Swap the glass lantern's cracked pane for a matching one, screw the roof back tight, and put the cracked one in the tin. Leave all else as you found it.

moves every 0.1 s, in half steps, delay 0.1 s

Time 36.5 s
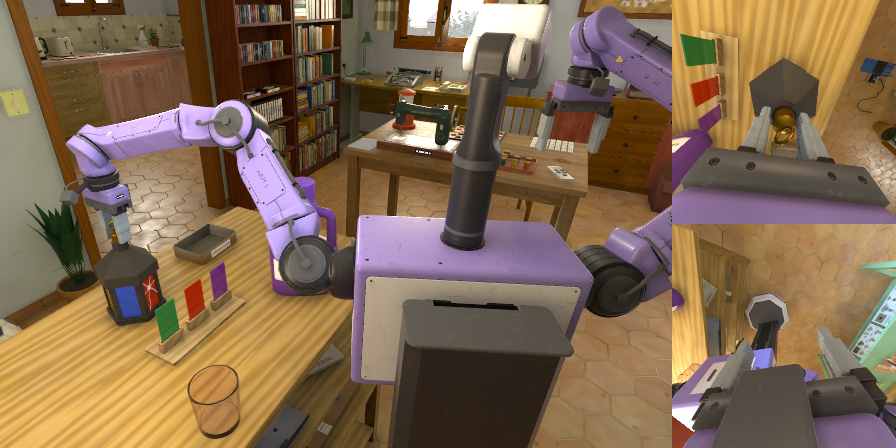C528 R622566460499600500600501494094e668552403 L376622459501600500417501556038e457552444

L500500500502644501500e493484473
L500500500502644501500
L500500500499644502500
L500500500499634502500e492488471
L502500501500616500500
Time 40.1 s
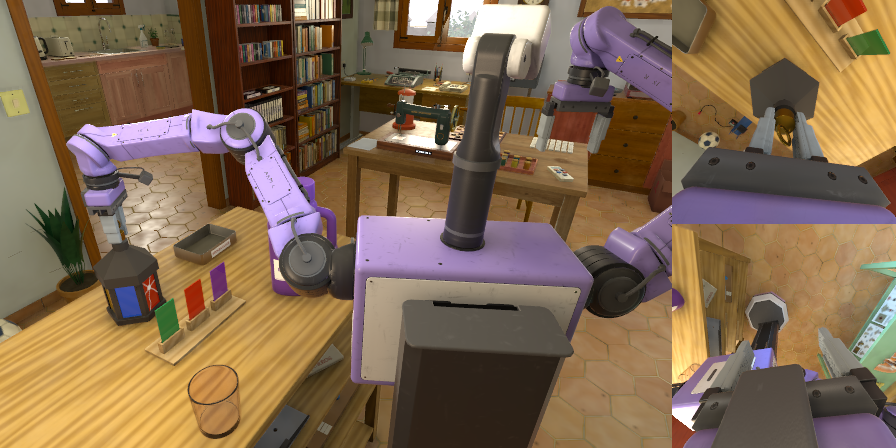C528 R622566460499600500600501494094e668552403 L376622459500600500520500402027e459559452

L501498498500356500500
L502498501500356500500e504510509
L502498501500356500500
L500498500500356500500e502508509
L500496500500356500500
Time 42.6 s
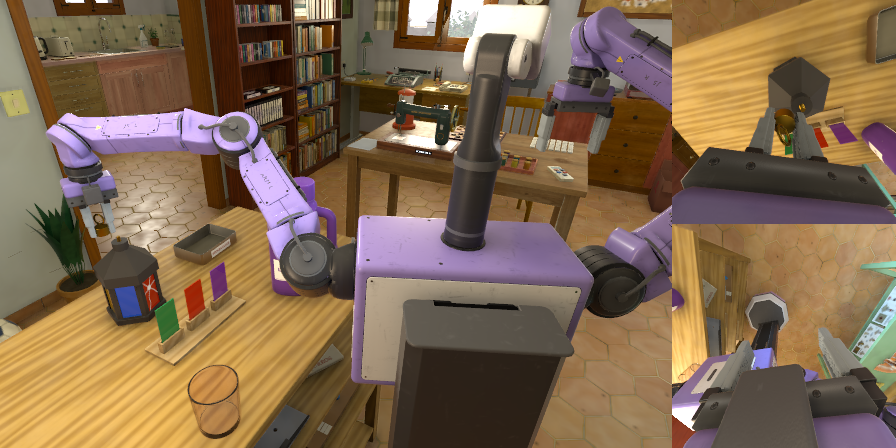C528 R622566460499600500600501494094e668552403 L370615452500600500581500559027e455560449

L419516394500520500500
L429542405499522502500e430536452
L441570421499522502500
L461598448499522502500
L477618471499520502500
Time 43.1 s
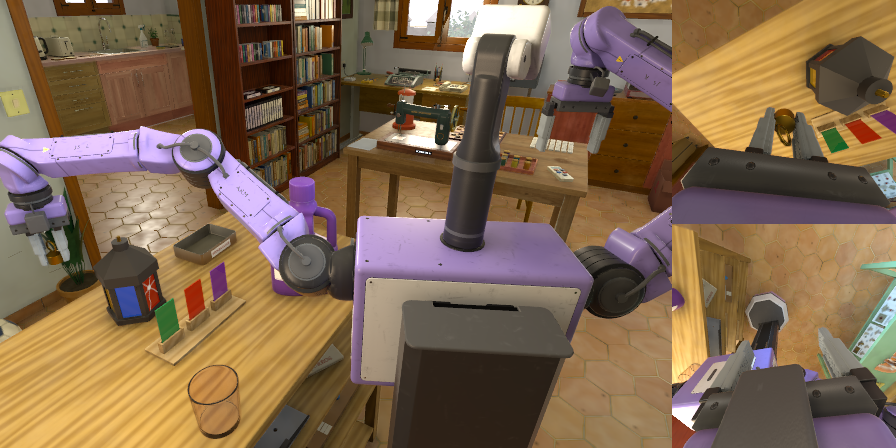C528 R622566460499600500600501494094e668552403 L355622432501600500589499545027e439565438

L491630487499518502500
L497634495499516502500e486554521
L501632498500516500500e485556517
L501632498500516500500e480560511
L500630500502516501500e482558505
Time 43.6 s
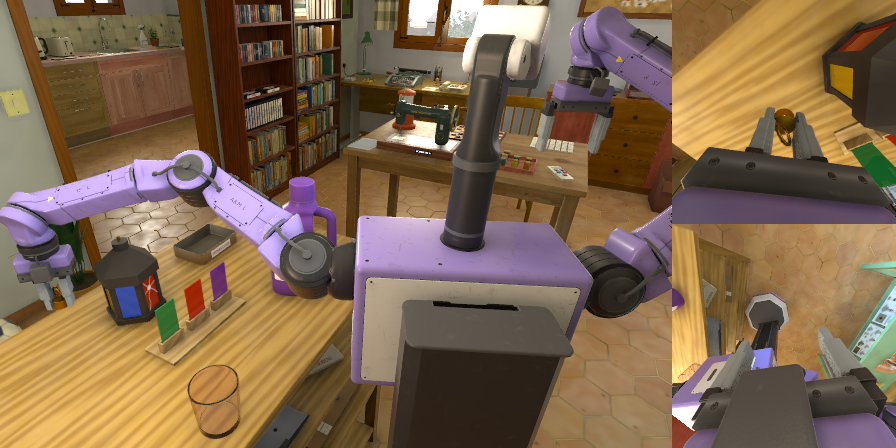C528 R622566460499600500600501494094e668552403 L353649429500600499594500533027e435576439

L500624500502514501500
L500602500502512501500
L502576501500508500500
L502550501
L502532499499502502500
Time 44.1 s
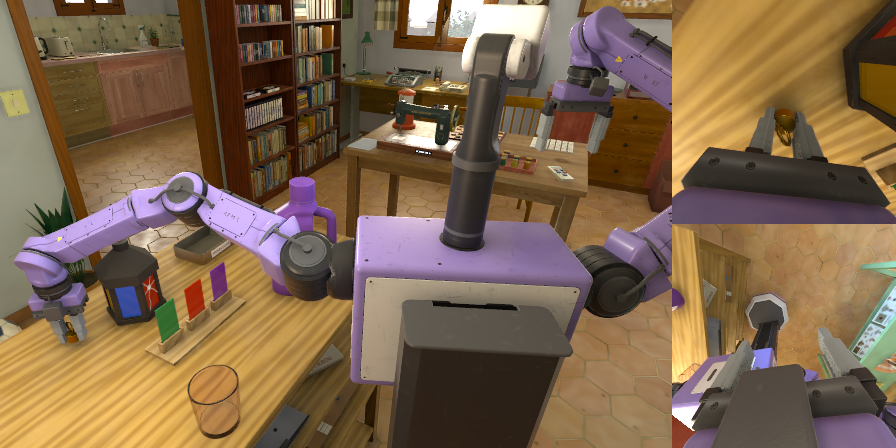C528 R622566460499600500600501494094e668552403 L353672429501600500597499525027e431587439

hold
L500506500
hold
hold
L500506500501500498524
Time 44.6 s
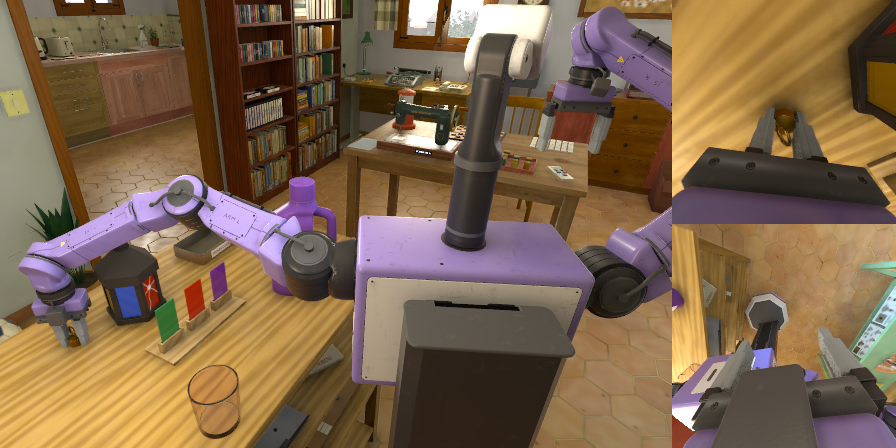C528 R622566460499600500600501494094e668552403 L353674429500600500597500524027e430588439

hold
hold
hold
hold
L498488501500500500500
L498470501
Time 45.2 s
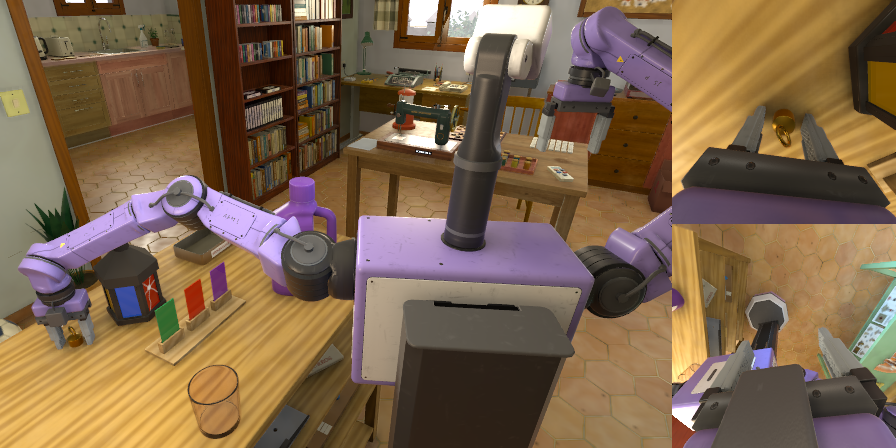C528 R622566460499600500600501494094e668552403 L353675429500600500597500524051e430589439

L499436502500502500500
L502404501500504500500
L502380499500508500500e519446505
L502370499500512500500e520444502
L501370498500516500500e518446497
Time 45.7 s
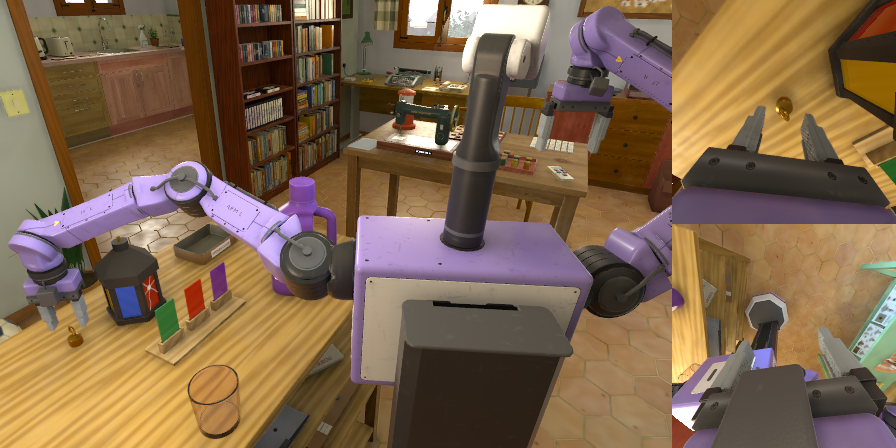C528 R622566460499600500600501494094e668552403 L353658429500600500598500521051e433581440

L500370500500520500500e517446490
L500368500500520500500e514448485
L503368503500522500500e514450481
L513372514498524499500e519450484
L524380532498526499500e528450495
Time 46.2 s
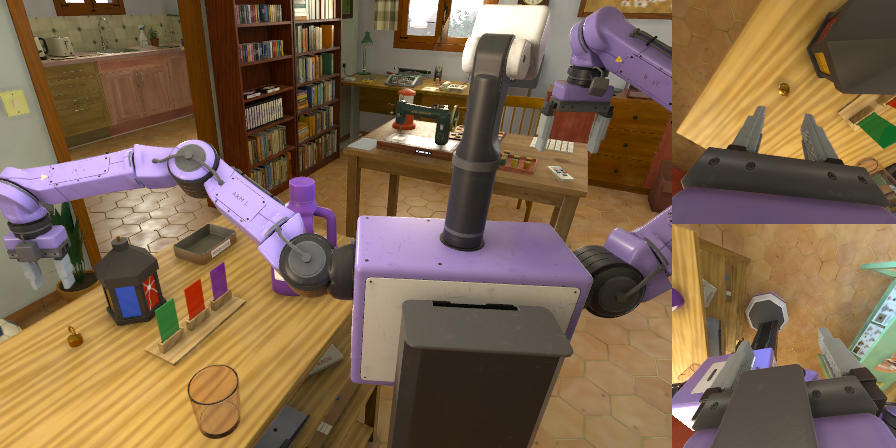C528 R622566460499600500600501494094e668552403 L353631430499600500600501507051e436570438

L543404555500528500500e543454518
L560430577501528498500
L574462593501528498500
L577482603498528499500
L576494598498526499500
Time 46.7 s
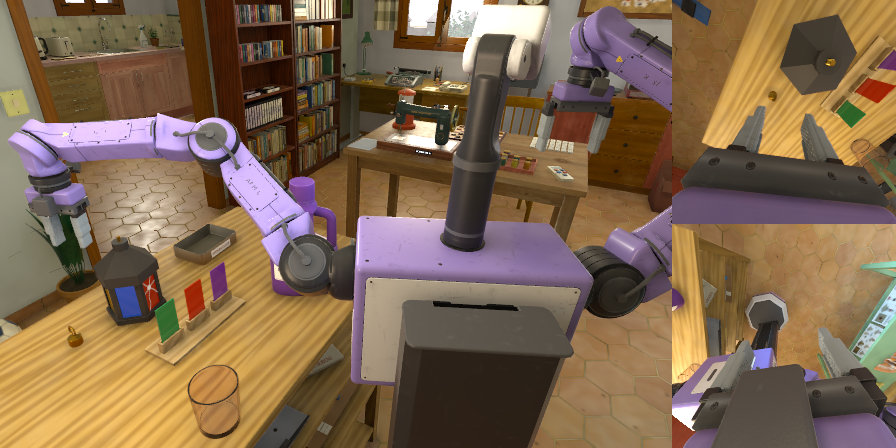C528 R622566460499600500600501494094e668552403 L363614443500600500599500487051e446561442

L569500588500522500500e564490547
L552502566501516498500e547496534
L535504545501510498500
L518506524501506498500
L507508510
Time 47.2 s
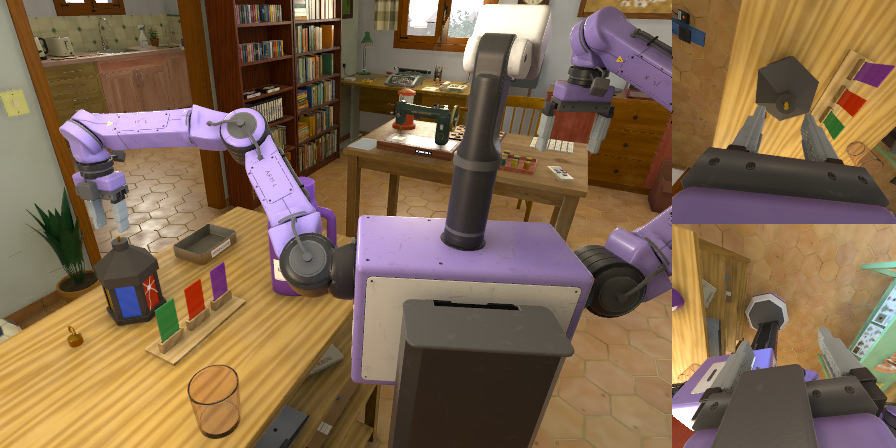C528 R622566460499600500600501494094e668552403 L375614459500600500597500474051e459558451

hold
hold
hold
hold
L500514500
L500530500500502500500
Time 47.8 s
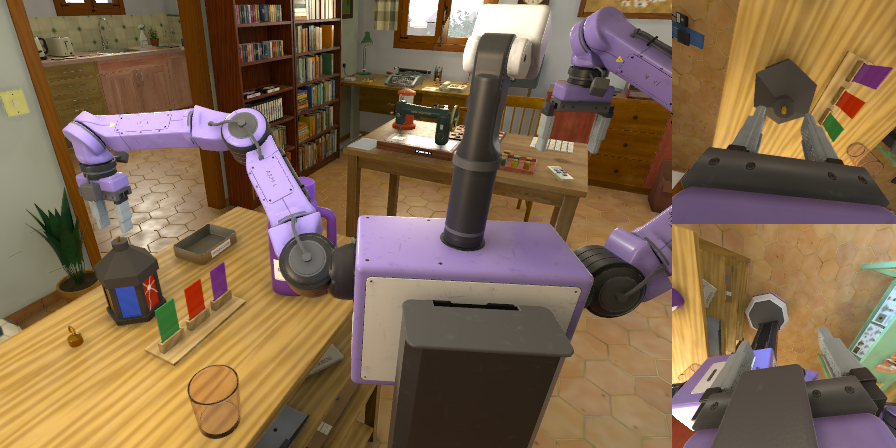C528 R622566460499600500600501494094e668552403 L376615459500600500596500474051e459558452

L500552500
L500562500
L500556500
L500542500e500520515
hold
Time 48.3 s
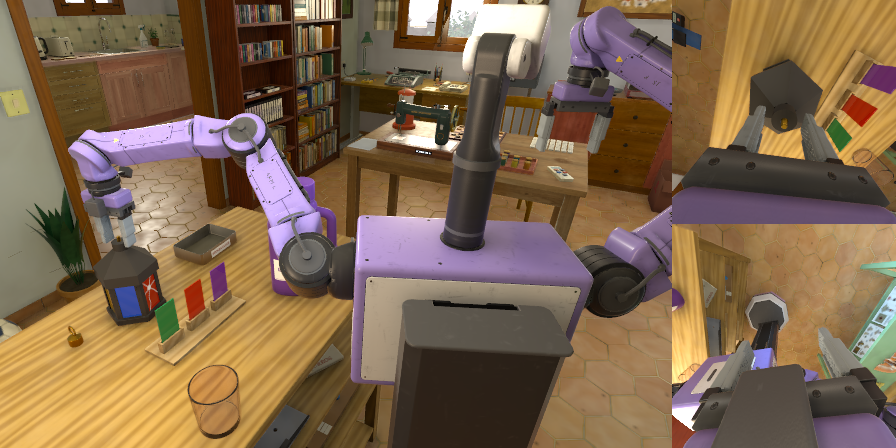C528 R622566460499600500600501494094e668552403 L376626460500600500596500473051e459561454

hold
hold
L502500501
L500500500500500500460
L500500500500500500460
L500500500500500500460
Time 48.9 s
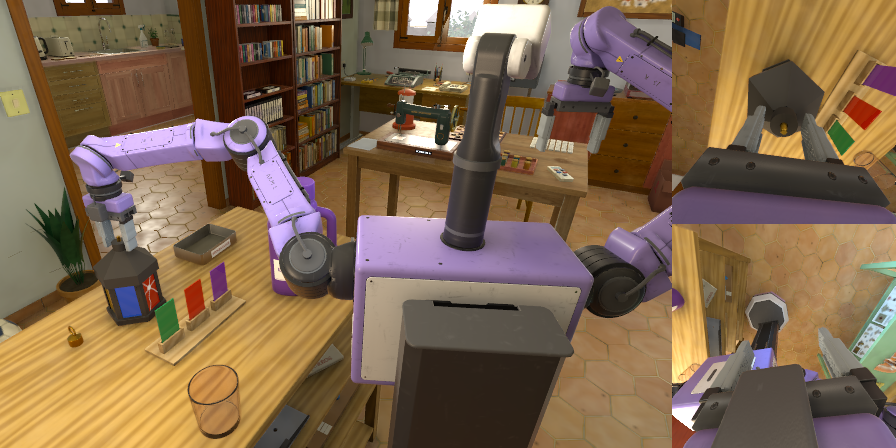C528 R622566460499600500600501494094e668552403 L376628460500600500596500473042e459563455

L500500500500500500490
L500500500500500500490
L500500500500500500490
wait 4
L500488500
L500472500
L500450500
L500432500
L502404499e501468475
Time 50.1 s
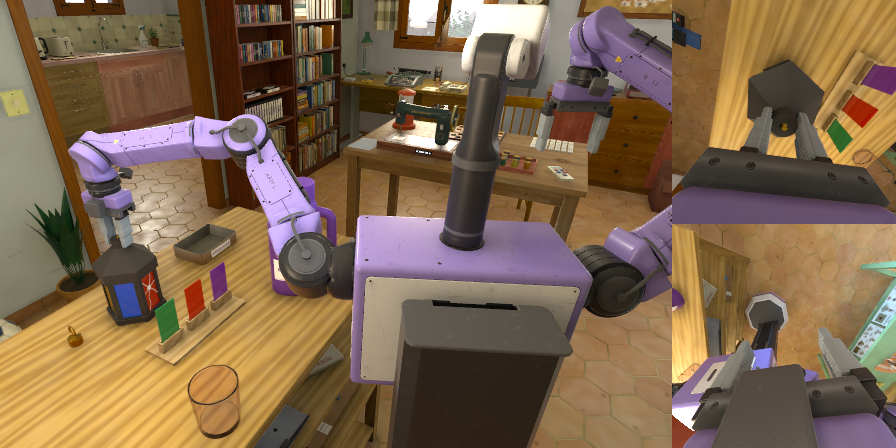C528 R622566460499600500600501494094e668552403 L376624460500600500596500473034e459561454

L502382499e497464466
L502364494e493460457
L500368484500504500500e489458449
L499402444500516500500e494460455
L498444402500526500500e502466463
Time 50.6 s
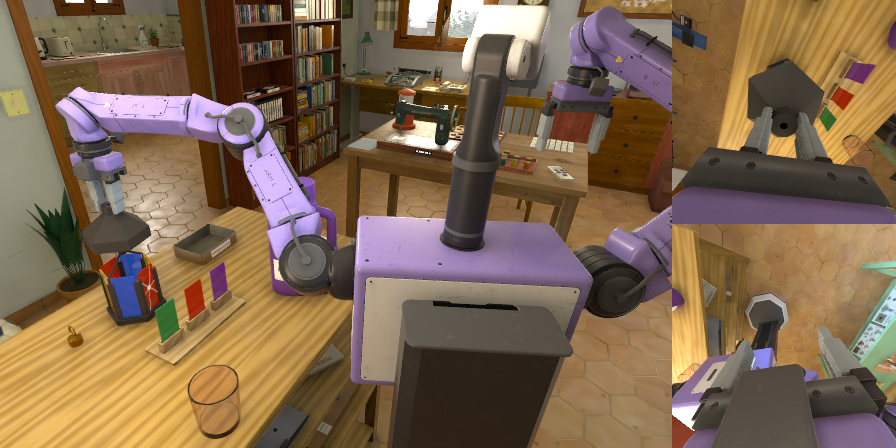C528 R622566460499600500600501494094e668552403 L376601459500600500596500472034e459554447

L499480369500536500500
L498496358500538500500
L500508359500542500500e499480473
L499522363500544500500
L499544375500546500500
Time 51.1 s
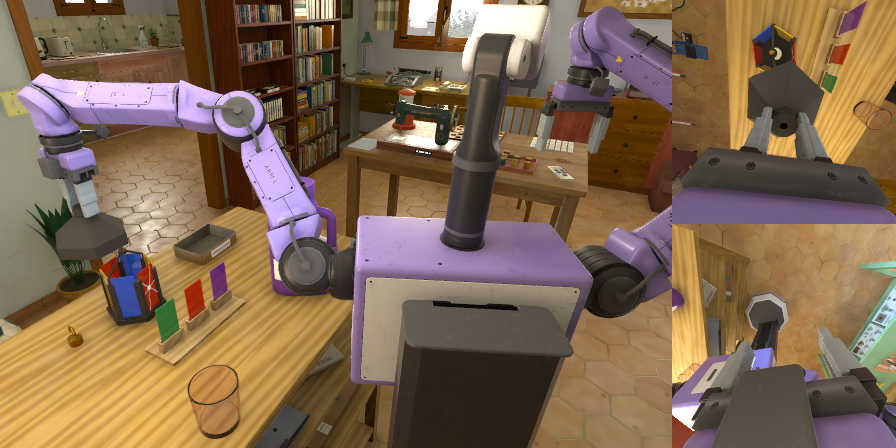C528 R622566460499600500600501494094e668552403 L376594435500600500587500451034e459547439

L501566392498548499500
L501592415498548499500e481514503
L501612436498548501500e476524512
L501628461499546502500e474532518
L500638477500544500500e472534517
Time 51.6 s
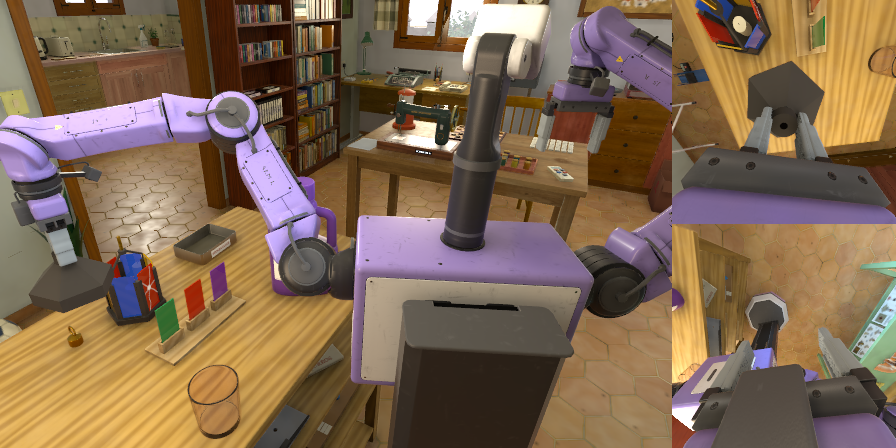C528 R622566460499600500600501494094e668552403 L376609413500600500565500424034e456548437

L501642490500542500500e469538516
L501642496498540499500
L502640499500538500500
L502632501500536500500
L502608501500530500500
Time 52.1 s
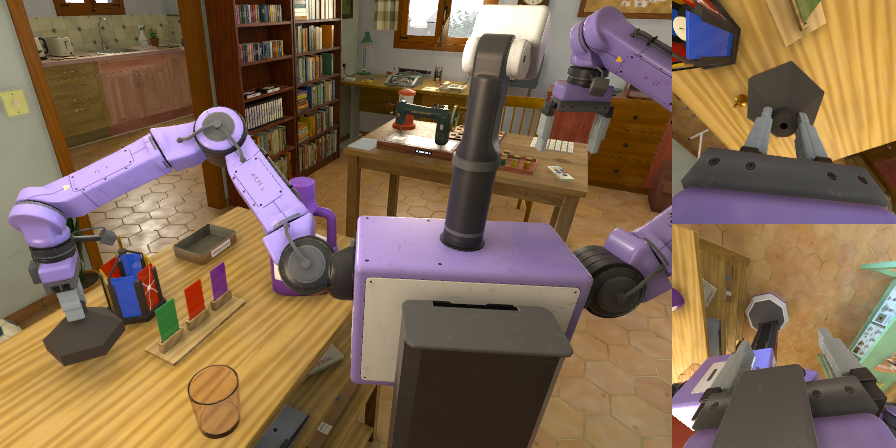C528 R622566460499600500600501494094e668552403 L375638410500600500539500408034e449556440

L502580501500522500500e476530504
L502552501
L502534501
hold
hold
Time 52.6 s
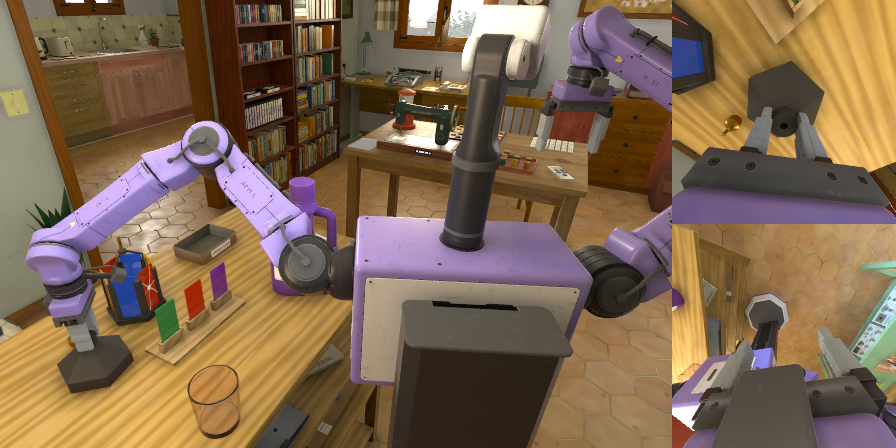C528 R622566460499600500600501494094e668552403 L375656410500600500525500403034e444562440

hold
hold
L500502500500500500515
hold
hold
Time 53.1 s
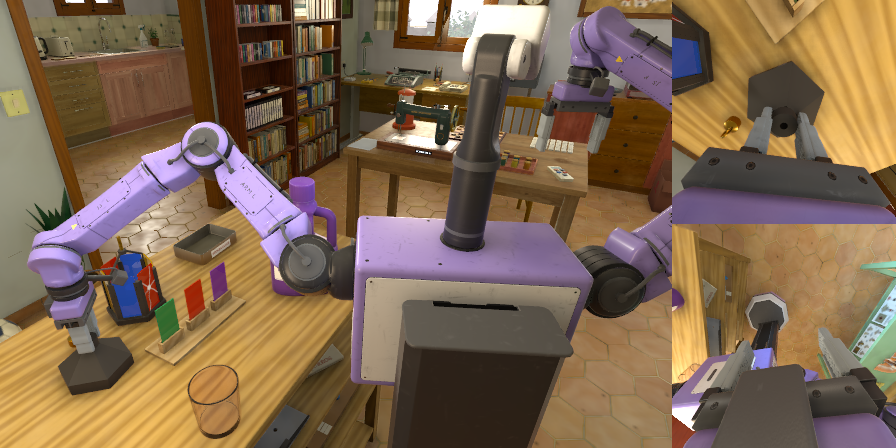C528 R622566460499600500600501494094e668552403 L376657410500600500525500403048e443562440

hold
L500496500
L500482500
L502460501
L501424502500504500500
L504396507500510500465
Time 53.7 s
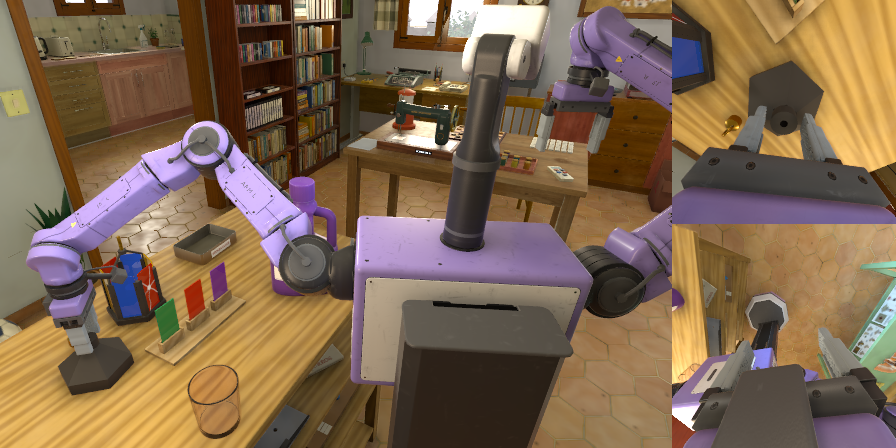C528 R622566460499600500600501494094e668552403 L375654410500600500525500403049e444561440

L507394519501524496500e536462498
L511412528502536494500
L513440537500546492500
L512460539500548492500
L512474541498550491500
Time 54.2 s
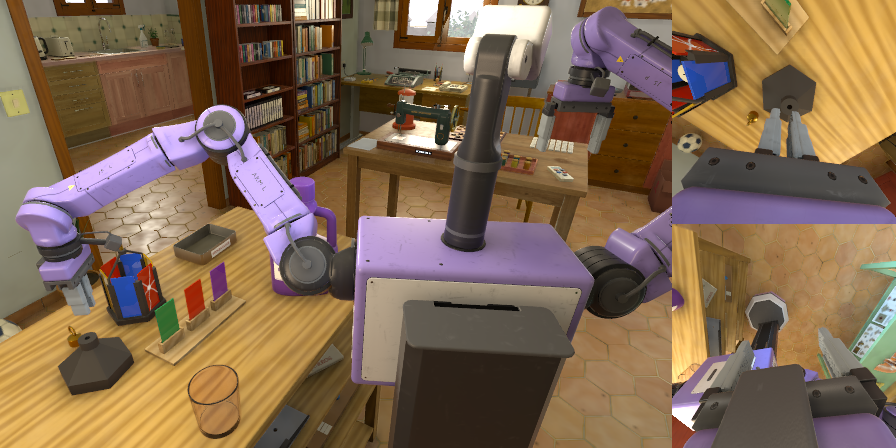C528 R622566460499600500600501494094e668552403 L377636414502600500507500400014e451554439

L514484539498550491500
L515488542498550491500
L514490539498548491500e508498508
L514494539498548491500
L512496539496548491500
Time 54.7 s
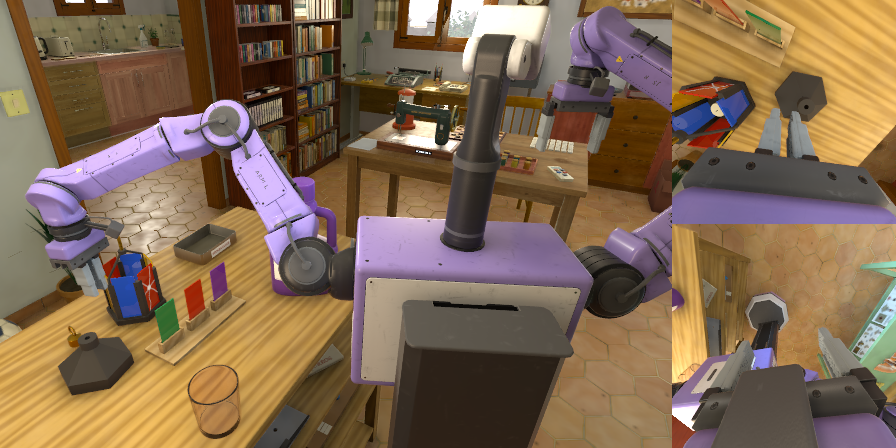C528 R622566460499600500600501494094e668552403 L380631423508600497471500404014e454552440

L512496539496550493500
L512494539496550493500
L513494537496550493500
L515494537496550493500
L513496537495548495500e514504516
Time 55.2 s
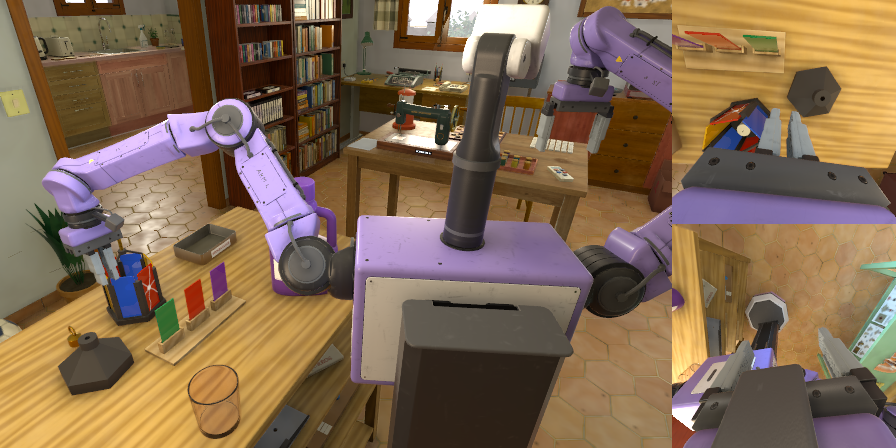C528 R622566460499600500600501494094e668552403 L382630431512599491439500421014e456551442

L512496539495548495500e517506519
L510496538493548496500
L510494538493550496500
L510494538493550496500
L510494538493550496500
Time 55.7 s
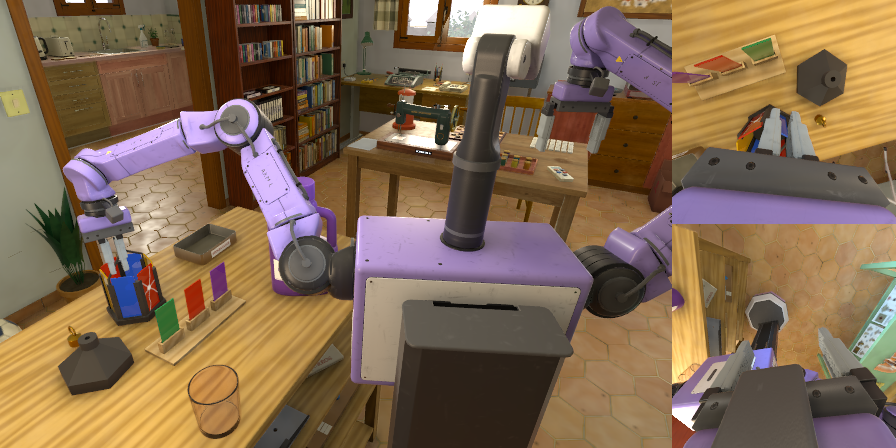C528 R622566460499600500600501494094e668552403 L385630439511598482415500447014e459552445

L511496536493548496500
L511494536492548498500
L508494538492548498500
L508494538492550500500
L508496538492550500500e528504520
